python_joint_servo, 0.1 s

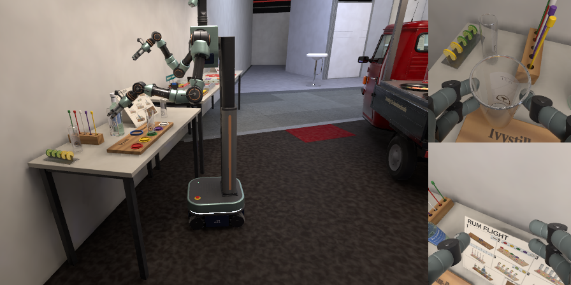R joints 31 24 127 33 -103 98, 581 -260 1297, 75 17 -64, 22 -97 0, 64, tips 0 -41 145, 12 40 147, -12 40 147. L joints 3 21 102 18 -54 94, 613 336 1020, 77 -1 -64, -1 -100 0, 43, tips 0 30 145, 12 -30 146, -12 -29 146. Torso joints 867. Base. Camera 80 1846 1430, -4 -92 -38, -100 5 -2
right.servo_j([0.541, 0.411, 2.208, 0.576, -1.791, 1.718])
right.gripper.move(0.064)
right.move_thumb(0.000, -0.041, 0.145)
right.move_index(0.012, 0.040, 0.147)
right.move_middle(-0.012, 0.040, 0.147)
left.servo_j([0.060, 0.360, 1.780, 0.311, -0.950, 1.645])
left.gripper.move(0.043)
left.move_thumb(0.000, 0.030, 0.145)
left.move_index(0.012, -0.030, 0.146)
left.move_middle(-0.012, -0.029, 0.146)
torso.move(0.867)
base.move(0.000, 0.000, 0.000)

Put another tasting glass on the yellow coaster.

right.gripper.move(0.065)
right.move_thumb(0.000, -0.041, 0.146)
left.servo_j([-0.100, 0.398, 1.928, 0.326, -0.928, 1.670])
left.gripper.move(0.028)
left.move_thumb(0.000, 0.014, 0.141)
left.move_index(0.012, -0.017, 0.143)
left.move_middle(-0.012, -0.017, 0.144)
